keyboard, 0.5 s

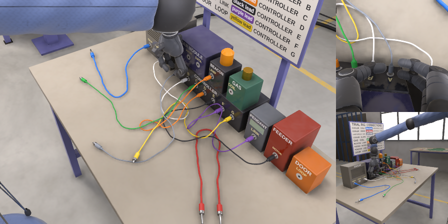R 21 813 1052, 7 100 5, -60 0 80, 25, tips 0 -25 158, 15 23 160, -15 24 160. Base. Camera 874, 0 70 71, 100 0 0

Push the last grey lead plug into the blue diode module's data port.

> a78 r21 s73 q22 x1
